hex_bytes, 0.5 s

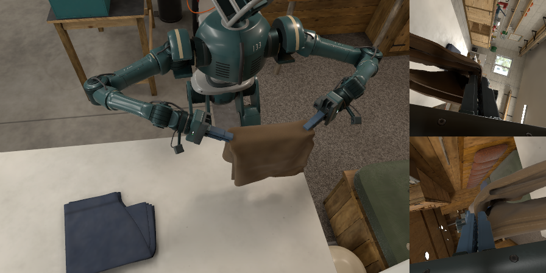R 72 749 528, 95 25 -20, -24 97 6, 4. L 321 756 572, -76 20 -62, -15 -98 -13, 4. Base. Camera 1086, 0 82 58, 100 0 0

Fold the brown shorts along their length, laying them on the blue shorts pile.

800800800800800800FFF800800800800800800FFF800800800
